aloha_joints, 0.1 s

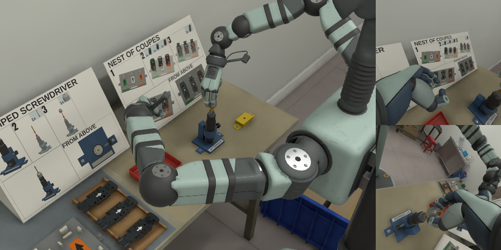R joints 126 13 42 87 4 -51 -96, 475 3 190, 1 0 -100, -37 93 0, 21, tips 12 22 104, 20 55 105, 5 55 106, -8 37 47. L joints 103 61 76 100 31 -15 -34, 552 163 209, -13 -70 -71, -99 17 1, 8, tips 14 -25 90, 15 -54 91, 5 -37 62, -8 -34 55. Torso joints 714. Base. Camera -213 866 1114, 50 -54 -68, -73 -68 1
[1.798, 1.065, 1.334, 1.746, 0.544, -0.267, -0.599, 0.10, 0.014, -0.025, 0.090, 0.015, -0.054, 0.091, 0.005, -0.037, 0.062, -0.008, -0.034, 0.055, 2.193, 0.224, 0.729, 1.521, 0.075, -0.897, -1.670, 0.26, 0.012, 0.022, 0.104, 0.020, 0.055, 0.105, 0.005, 0.055, 0.106, -0.008, 0.037, 0.047, 0.714, 0.000, 0.000, 0.000]

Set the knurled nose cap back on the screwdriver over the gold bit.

[1.798, 1.064, 1.334, 1.745, 0.543, -0.267, -0.599, 0.10, 0.014, -0.024, 0.090, 0.015, -0.054, 0.091, 0.005, -0.037, 0.062, -0.008, -0.034, 0.055, 2.161, 0.188, 0.705, 1.472, 0.045, -0.954, -1.736, 0.07, 0.013, 0.034, 0.101, 0.019, 0.049, 0.104, 0.005, 0.049, 0.103, -0.008, 0.037, 0.047, 0.714, 0.000, 0.000, 0.000]
